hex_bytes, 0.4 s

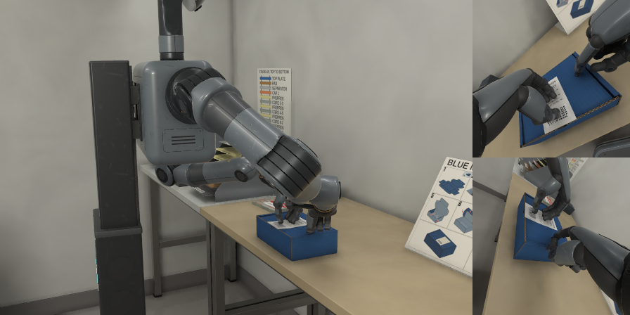R 213 477 1337, 2 99 16, 12 -16 98, 0, tips 35 77 94, 30 110 120, 6 40 65, -13 38 59. L 145 457 1464, -8 100 -3, -90 -9 -43, 22, tips 16 -27 123, 25 -64 124, 6 -66 124, -14 -67 121. Base. Camera 1344, 0 18 98, 100 2 0

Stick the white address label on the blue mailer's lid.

8008007FB800800800FFF8008008008007F480280080080080080080080A77D7F5800800800C018008008007FC7F180B800800800800800800800800800
